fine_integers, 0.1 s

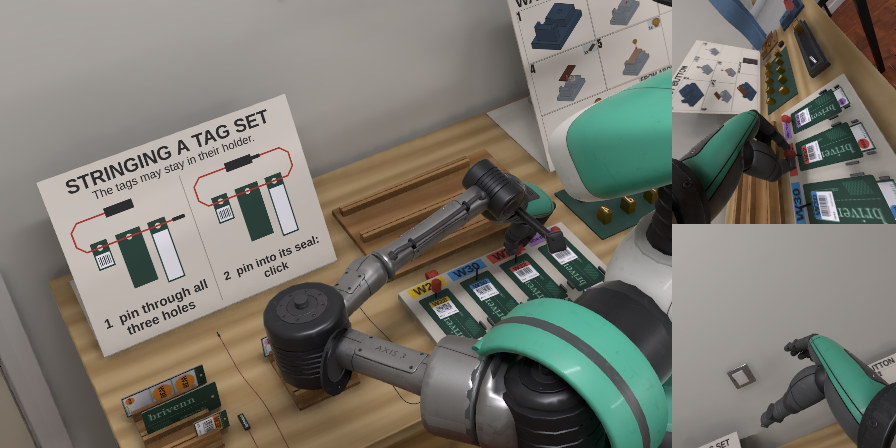R 457 -237 1324, 80 49 -34, 59 -75 31, 96, tips 15 -12 123, 21 106 124, 4 106 125, -13 107 122, -28 104 102. L 353 -151 908, 22 -1 -97, 5 100 0, 4, tips 15 -32 125, 16 -57 126, 7 -45 63, -10 -43 56, -22 -42 51. Camera -266 766 1995, 54 -49 -69, -71 -70 -7
45707,-23677,132429,-22410,-10625,-17275,9600,1494,-1202,12307,2111,10564,12424,395,10632,12533,-1255,10667,12163,-2813,10435,10223,35291,-15065,90774,665,29146,-76,420,1490,-3200,12455,1596,-5714,12618,662,-4525,6256,-1009,-4294,5588,-2187,-4216,5124

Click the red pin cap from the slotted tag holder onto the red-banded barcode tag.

45720,-23667,132414,-22411,-10635,-17277,9600,1492,-1200,12307,2112,10562,12425,393,10631,12533,-1256,10666,12164,-2814,10435,10224,35361,-15041,90690,666,29150,-77,0,1607,-4164,12140,1801,-4649,12222,661,-4521,6238,-1021,-4324,5569,-2119,-4133,5179
